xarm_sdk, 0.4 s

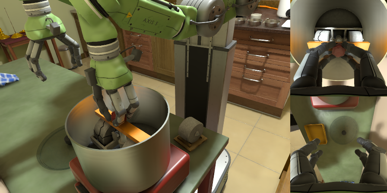R 547 -156 312, 0 0 -100, 99 -13 0, 94, tips 18 -55 146, 18 55 147, -18 55 147, -18 -54 146. L 565 93 250, 0 0 -100, 14 99 0, 14, tips 19 15 146, 18 -15 146, -18 -14 146, -18 13 146. Base. Camera 801 392 535, -63 -56 -54, -61 78 -10
right.set_servo_cartesian([547.4, -155.9, 311.5, 180.0, 0.0, 82.3])
right.set_gripper_position(633)
right.move_thumb(18.4, -55.0, 146.3)
right.move_index(18.4, 54.9, 146.5)
right.move_middle(-18.4, 54.9, 146.6)
right.move_ring(-18.4, -54.5, 146.4)
left.set_servo_cartesian([565.4, 93.1, 249.7, -180.0, -0.1, 171.9])
left.set_gripper_position(91)
left.move_thumb(18.6, 15.0, 145.9)
left.move_index(18.4, -14.6, 145.9)
left.move_middle(-18.4, -14.1, 145.8)
left.move_ring(-18.4, 13.3, 145.9)
base.move(0.0, 0.0, 0.0)

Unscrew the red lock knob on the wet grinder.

right.set_servo_cartesian([546.8, -155.8, 311.9, 179.9, 0.0, 82.3])
right.set_gripper_position(635)
right.move_thumb(18.4, -55.1, 146.3)
right.move_index(18.4, 55.2, 146.5)
right.move_middle(-18.4, 55.2, 146.5)
right.move_ring(-18.4, -54.8, 146.4)
left.set_servo_cartesian([564.7, 92.7, 250.8, -180.1, -0.2, 221.3])
left.set_gripper_position(2)
left.move_thumb(18.3, 6.5, 142.2)
left.move_index(18.4, -0.9, 140.1)
left.move_middle(-18.4, -0.9, 140.2)
left.move_ring(-18.4, -1.0, 139.5)
